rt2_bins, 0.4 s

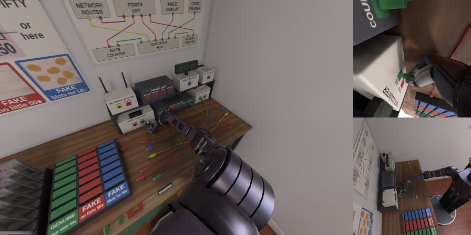R 588 -347 38, 87 49 0, -2 5 -100, 0, tips 12 30 105, 14 48 106, 6 38 52, -9 36 47, -18 35 43. Base. Head -52 45. Camera 100 -67 623, 44 -56 -71, -79 -61 0

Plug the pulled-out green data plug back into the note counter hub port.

0 130 127 129 128 128 128 255 128 133 126 129 124 126 128 128 128 128 128 128 128 128 128 128 128 128 128 128
